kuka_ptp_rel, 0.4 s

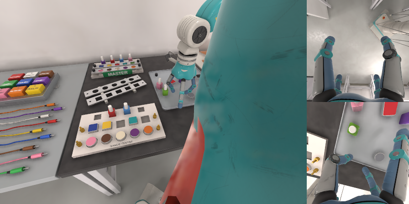R joints -1 88 -47 125 -125 54 27, 210 -446 69, 1 0 -100, -94 -35 -1, 35, tips 0 -25 123, 96 0 109, 0 24 123, -96 0 109. L joints 92 99 -61 105 -64 111 -57, 349 442 527, 0 0 -100, 0 -100 0, 126, tips 0 73 123, 73 0 123, 0 -73 123, -73 0 123. Torso joints 500. Base. Head -60 45. Camera 116 -70 376, 35 -61 -71, -87 -50 0

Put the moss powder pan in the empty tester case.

R: PTP_REL {A1 -8.13, A2 9.68, A3 -4.90, A4 -6.69, A5 3.33, A6 -19.84, A7 -23.37}
R: GRIP(34.9)
